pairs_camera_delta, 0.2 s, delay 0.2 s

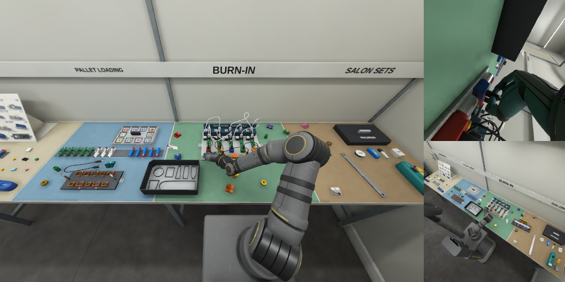R -7 66 821, -1 -35 94, -100 -1 -1, 0, tips 14 30 90, 15 48 92, 5 38 53. Base. Head 0 48. Camera 698, 0 -67 -74

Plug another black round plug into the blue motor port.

position x=+0 y=+6 z=+4 rotation rx=-0.3 ry=+0.1 rz=+0.0 thumb thumb_x=+6 thumb_y=+27 thumb_z=-22 index index_x=+7 index_y=-25 index_z=-23 middle middle_x=+0 middle_y=+0 middle_z=+0 | base forward=+0 left=+0 turn_left=+0.0
